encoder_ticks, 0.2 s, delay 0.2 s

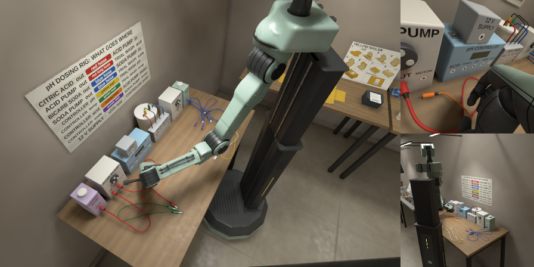R joints -28 22 74 -35 -101 113, 616 148 930, 18 7 -98, 7 -100 -6, 12, tips 23 34 129, 23 78 131, 8 52 89, -13 48 80. Torso joints 807. Base. Camera 394 678 1976, -7 -62 -78, -100 8 3
1725,2299,2893,1650,904,3332,12,23,34,129,23,78,131,8,52,89,-13,48,80,807,0,0,2048

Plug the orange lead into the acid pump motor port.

1767,2401,2651,1602,973,3451,12,23,34,129,23,78,131,8,52,89,-13,48,80,807,0,0,2048
